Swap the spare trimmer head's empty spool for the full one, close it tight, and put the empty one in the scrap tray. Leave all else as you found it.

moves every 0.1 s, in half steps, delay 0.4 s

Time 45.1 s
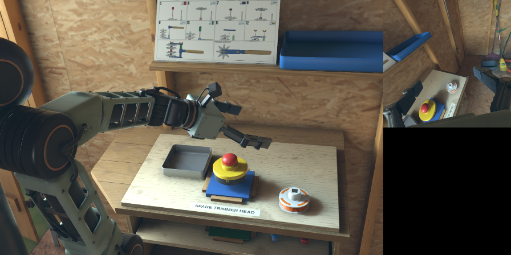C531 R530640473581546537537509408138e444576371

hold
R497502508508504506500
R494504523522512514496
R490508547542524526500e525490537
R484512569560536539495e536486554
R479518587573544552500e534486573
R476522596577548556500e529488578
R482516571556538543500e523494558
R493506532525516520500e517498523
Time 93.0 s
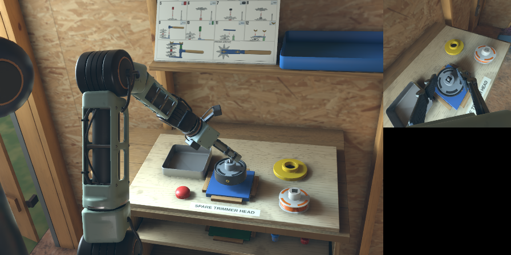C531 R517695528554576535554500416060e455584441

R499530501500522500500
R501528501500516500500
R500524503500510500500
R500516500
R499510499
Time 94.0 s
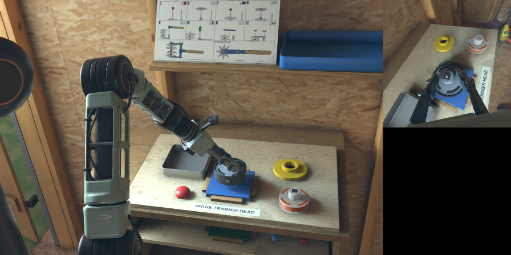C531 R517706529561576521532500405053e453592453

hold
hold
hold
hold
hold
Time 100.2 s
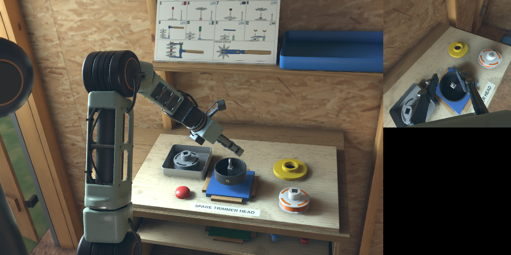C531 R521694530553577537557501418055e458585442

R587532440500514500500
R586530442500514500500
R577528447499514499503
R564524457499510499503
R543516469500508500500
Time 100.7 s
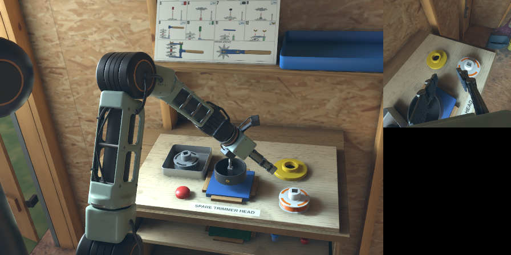C531 R545700514557577529545501411058e465586443

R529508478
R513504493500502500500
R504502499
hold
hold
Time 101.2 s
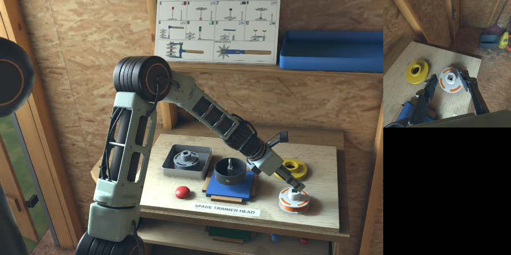C531 R562707502560577523536500407061e472590447

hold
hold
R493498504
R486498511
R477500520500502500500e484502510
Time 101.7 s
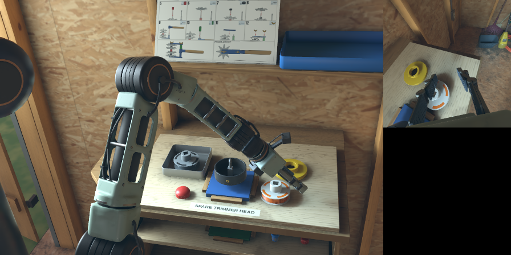C531 R563707502560577523536500407061e473591447

R471500525e481504513
R467500529
R469500528500502500500
R476502521
R483502514
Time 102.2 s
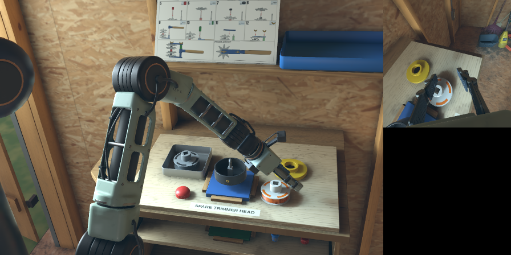C531 R560707505560577523535500406061e471591448

R491500506
hold
hold
hold
hold
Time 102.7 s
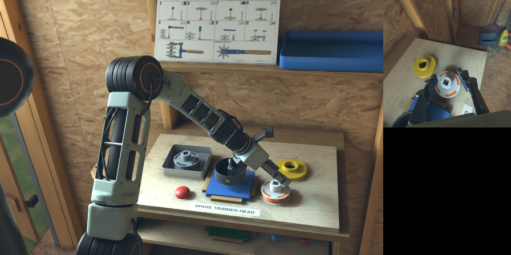C531 R553707510560577522534500406061e467592450

R497500503500502500500
R494502506
R493502507
R494500506500502500500
R491500506
R491500506
R496500504
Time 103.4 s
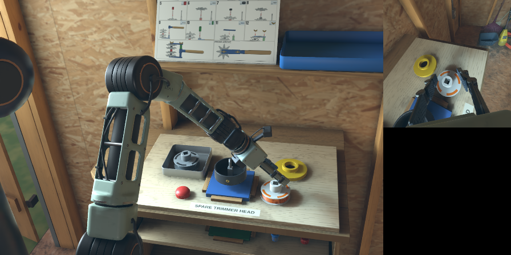C531 R552707511560577521533500406061e467592450

hold
hold
hold
hold
R500514500500500500495
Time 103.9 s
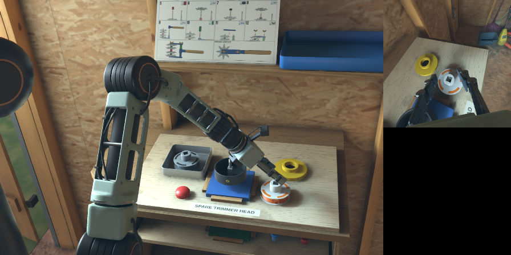C531 R551707513561577521532500405061e466592451

R500528500499500501491
R500540500
R501542499
R500532500
R500520500
hold
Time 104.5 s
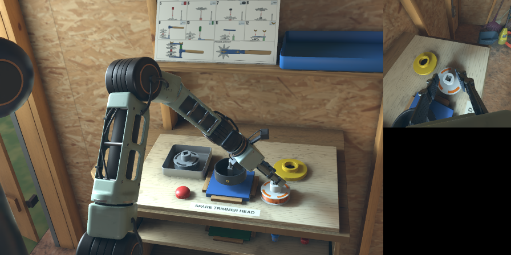C531 R551711513560577520532500405052e466594453

hold
hold
R500500500500500500471
hold
hold
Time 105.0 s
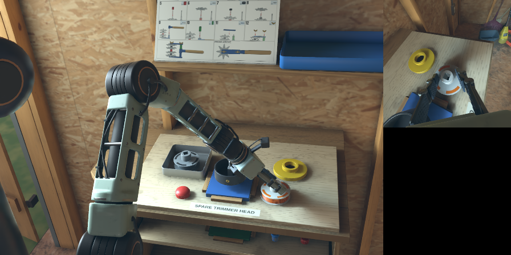C531 R551717512560577520532500405052e464598459

hold
hold
hold
hold
hold
hold
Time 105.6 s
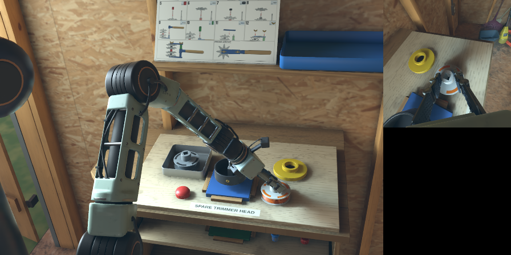C531 R551717512560577520532500405035e464598458

hold
R500490500
R497476500
R491454503
R480438508
R467424515
R456416521
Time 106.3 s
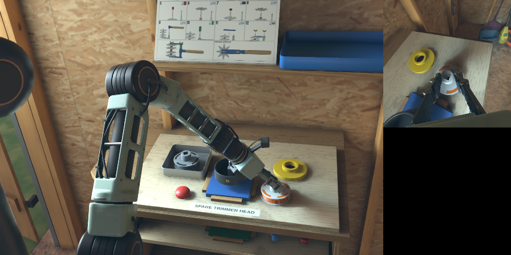C531 R551716513560577520532500405035e464598458

R445416526500498500500
R437426530
R429444536501498499500
R420464539500496500500
R422484537
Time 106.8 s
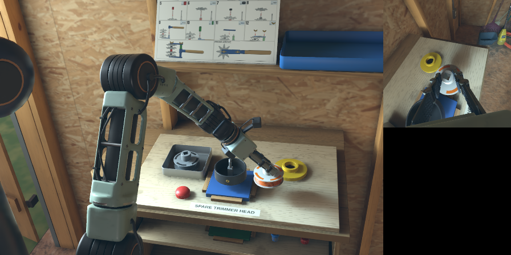C531 R544699516560577520532500405035e465588445

R432500533500498500500
R449506525
R467504515
R486502505
hold
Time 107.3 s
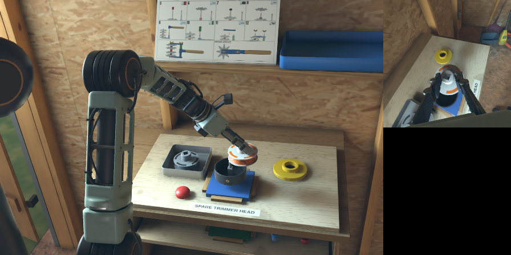C531 R524686525560577522535500406035e459584440

R500500500
hold
hold
R501506501
R501512501
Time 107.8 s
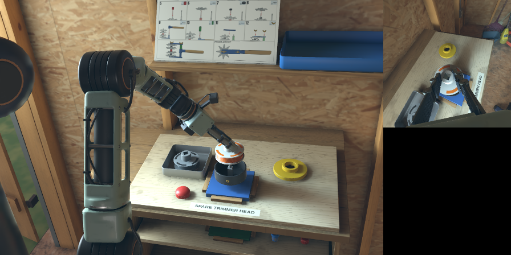C531 R517687528560577522535500406035e456584442

R501526501
R500538500
R501542499
R500538500
R500534500e488514520
R499532501
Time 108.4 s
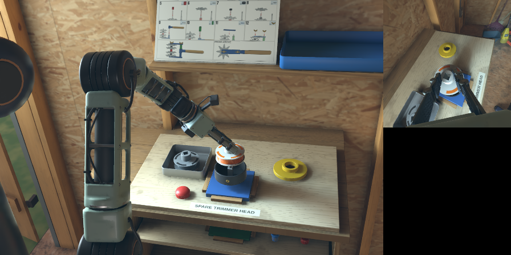C531 R517690529559577522535500406035e456586443

R499534499
R503540500
R501526499
R500512500
R500506500
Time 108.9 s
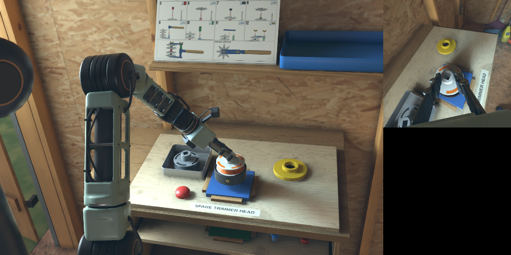C531 R517700529560577522535500406035e454589449

hold
hold
R500500500500500500500
hold
hold
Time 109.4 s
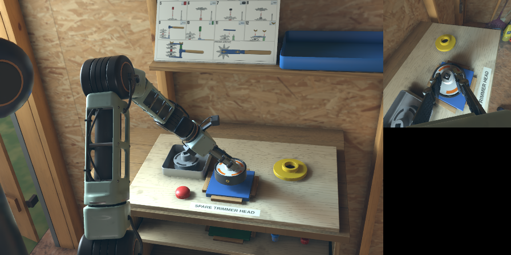C531 R517706529560577523535500406035e453592452

hold
R501500501500500500517
hold
hold
hold
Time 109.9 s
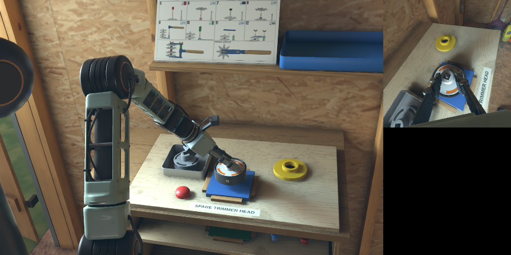C531 R517706529560577523535500406035e453592452

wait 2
R501498499
R506492500
R516486504500500500503
R534482512
R556482518500498500507
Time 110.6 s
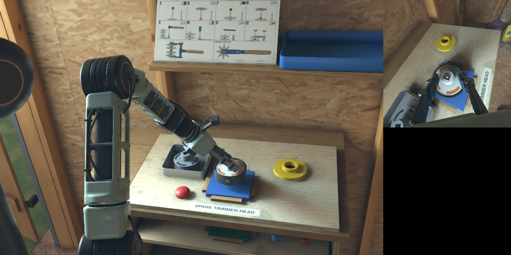C531 R517706529560577523535500406052e453592453

R580488525
R597498531501500499506
R603510534
R600520534503498497505
R601530532
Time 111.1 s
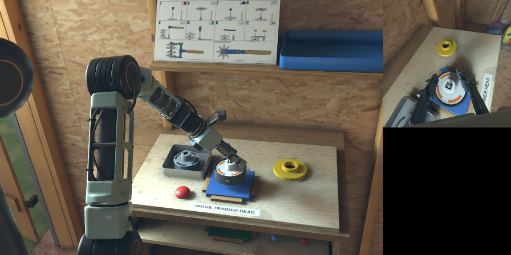C531 R524702531560577523536500407060e457592452

R594536531501498496504
R585536526
R565530523
R546520516
R527512510
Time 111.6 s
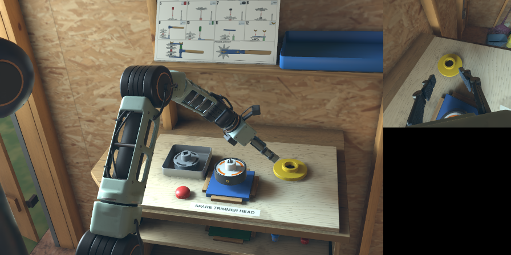C531 R551706540561576523536500407071e473602460

hold
R503502500501500499500
hold
hold
hold
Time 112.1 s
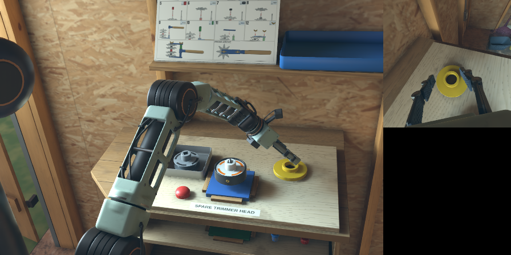C531 R567713545562575524537499407075e484614465

R500510497500500500497
R500524494500500500493
R503536492
R503536492500502500500
R501528496
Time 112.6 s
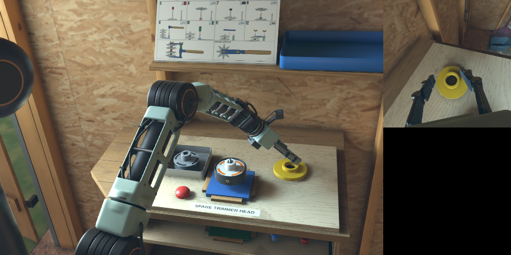C531 R567713545562575524537500407075e484614465

R500514500
R500504500
hold
hold
R500500500500500500471
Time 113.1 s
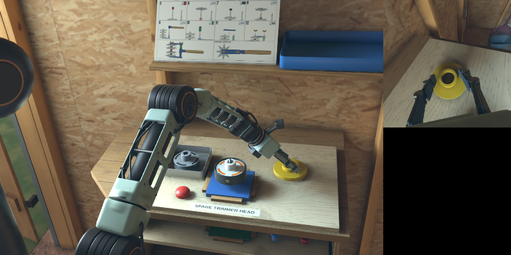C531 R568721543562575524536500407068e483617467

hold
hold
hold
hold
hold
hold
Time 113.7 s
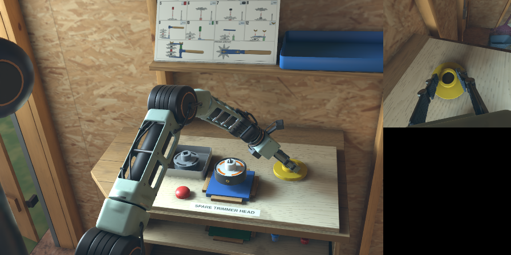C531 R568721543562575524536500407052e483618468

hold
R499492499
R494482497
R483466494500498500500
R472454491500496500500
R456440487500494500500
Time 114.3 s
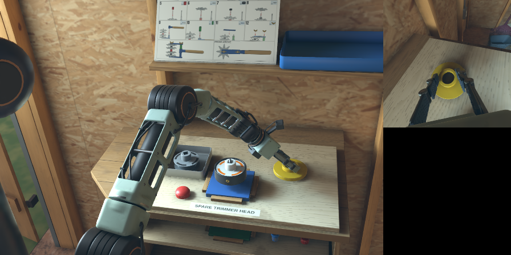C531 R568721543562575524536500407051e483618468

R442434484500494500500
R431430481500492500500
R428434478499492501500
R425442478499492501500
R421454476499492501500
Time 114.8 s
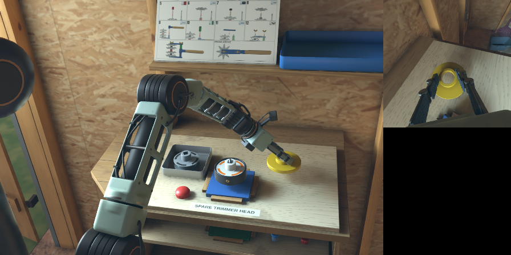C531 R560709541562574526539500408051e479608463

R415468474499492499500
R411480472500490500500
R411498475499490501500
R418510476499492501500
R435518482499494501500
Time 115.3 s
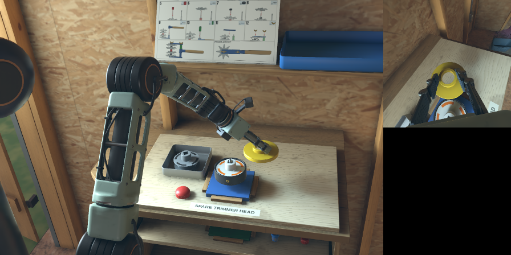C531 R540694535559574531546501411051e467592450

R453520487499494501500
R475520491
R489518497
R496512499
hold
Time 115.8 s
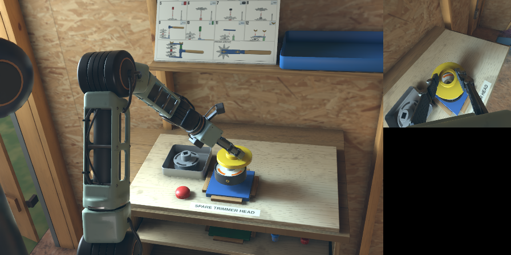C531 R519694528556574536553500415051e456585442

hold
hold
hold
R501500501
R503504503
R503510503
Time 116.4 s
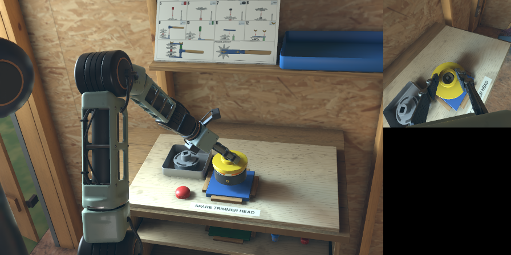C531 R516698528556575536554500416051e454585442

R501516501
R500524500
R499530499
R500530500
R499534499499500499500e481518527
R499528499e483516522
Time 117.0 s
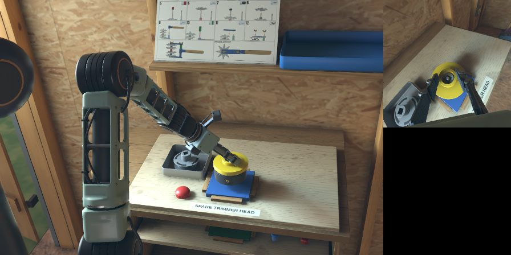C531 R517700528556575536554500416051e454586444

R501532499e491516520
R501534499
hold
R503532500
hold
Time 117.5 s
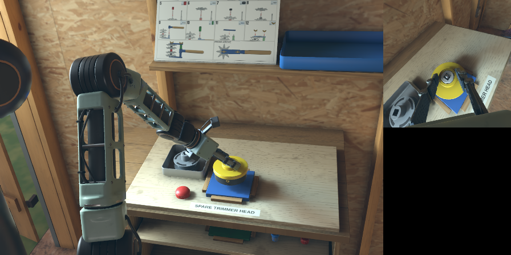C531 R517704528557573537554501416051e450589449

R503528500
R503514500
R503498500
R503496500
hold
hold
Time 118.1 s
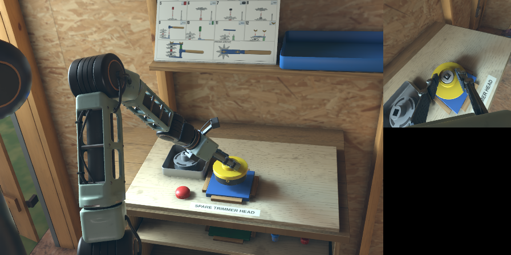C531 R517704528557573538554501416051e449589449

R503496500499498499517
hold
hold
hold
R499498499
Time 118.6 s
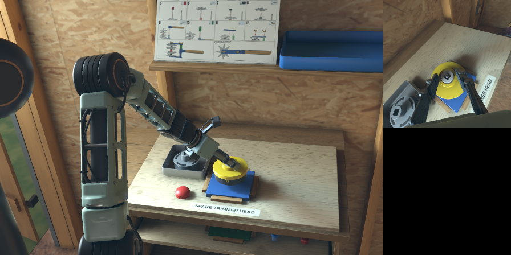C531 R517704528556574536554501416051e451588448

R497492500499500501500
R494486500499498504500
R487480498496496507500
R475478494493492510500
R460480494488488517500
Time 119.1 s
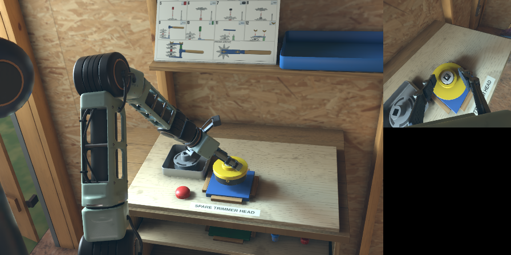C531 R517703528556574536554500416068e452588447

R452486491484484521500
R446492491481482524500
R442496492479480524500
R441506491479480524500
R441518491479480524500
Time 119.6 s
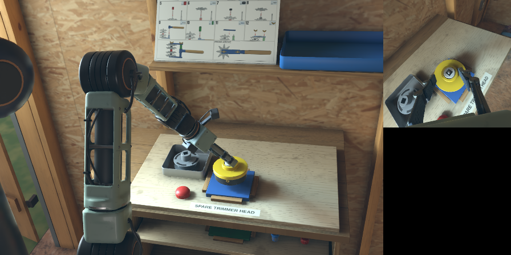C531 R511699527548581535559500419068e458584440

R441530491476480524500
R441540491476480521500
R442546489474480519500
R445550489476480518500
R455546491480484517500
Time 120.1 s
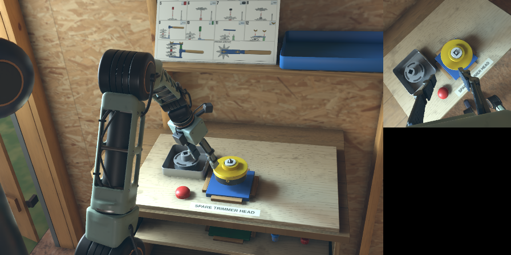C531 R496699524524594524573500431068e468583436

R465540493484488513500
R479530496490494507500
R489522497494496503500
R497510500
hold
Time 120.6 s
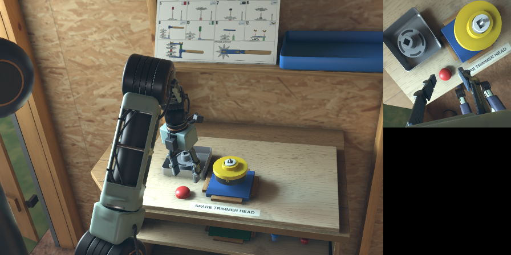C531 R481711522504600505584500445068e475591446

hold
hold
hold
R500512500500500500497
R500526500500502500493
R500538500
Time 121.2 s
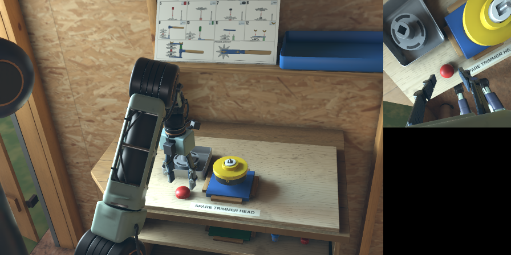C531 R478715521500600500586500449068e477594449

R501540499
R501530501
R500518500
R500508500
hold
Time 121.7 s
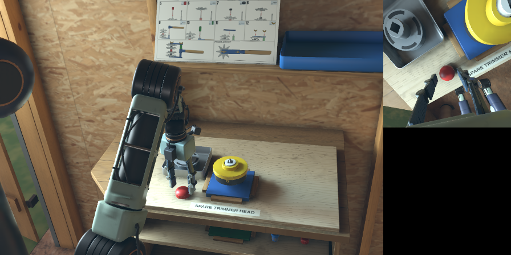C531 R478721521500600500585500448061e478596452

hold
R500500500500500500473
hold
hold
hold
hold
